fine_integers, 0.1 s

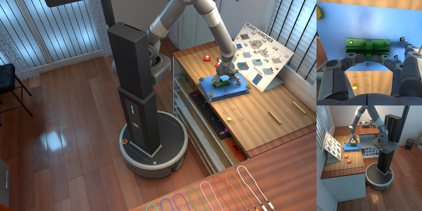R 301 -401 875, 6 -3 -100, 80 -60 6, 12, tips 0 -21 158, 30 105 172, 0 15 160, -30 99 175. Base. Camera -793 -794 1955, 49 44 -76, 62 -78 -5
30099,-40081,87534,27626,13841,610,1235,0,-2087,15756,3034,10512,17200,0,1478,16023,-3034,9936,17487,0,0,0

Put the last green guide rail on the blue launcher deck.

30510,-39800,89622,27448,14205,621,2441,0,-2887,15756,3034,11112,16800,0,2478,16023,-3034,10636,17087,-24,0,-1
